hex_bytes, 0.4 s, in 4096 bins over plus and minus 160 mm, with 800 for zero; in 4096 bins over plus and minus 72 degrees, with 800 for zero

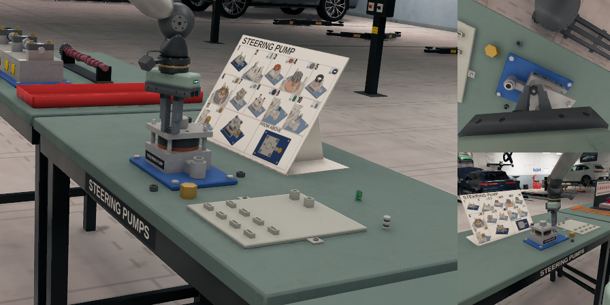R -98 357 1551, 0 100 0, -86 0 50, 16. Base. Camera 460, 2 25 97, 100 -7 0

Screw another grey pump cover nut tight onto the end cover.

8028048028008007C1BFC800800800
